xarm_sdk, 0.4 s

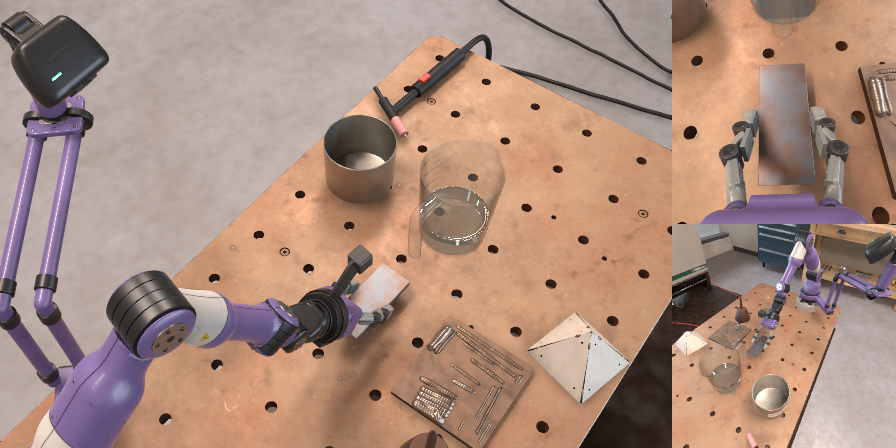R 360 269 36, 55 51 -66, 67 -74 -1, 50. Camera 263 -277 1001, 6 58 -82, 99 -12 -1
arm.set_servo_cartesian([360.3, 269.4, 36.0, -179.6, -48.8, 41.9])
arm.set_gripper_position(514)

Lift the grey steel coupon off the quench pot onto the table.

arm.set_servo_cartesian([363.2, 265.0, 17.4, -179.7, -48.8, 41.9])
arm.set_gripper_position(412)
